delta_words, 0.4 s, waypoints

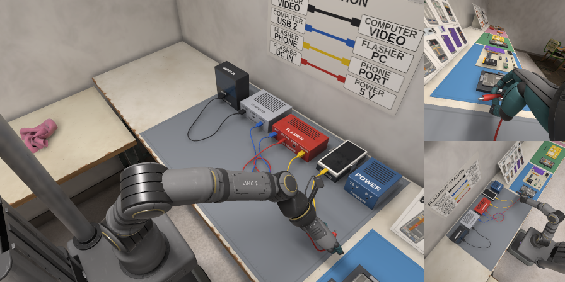R 232 710 322, 49 86 15, 29 1 -96, 0, tips 6 29 89, 16 43 92, 6 37 53. Base. Camera 796, -7 70 71, 99 11 0

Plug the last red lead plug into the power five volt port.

R right 81 down 27 away 61 ccw 12 tipright 2 open 1t507515493i504485487m500500500 B500500500
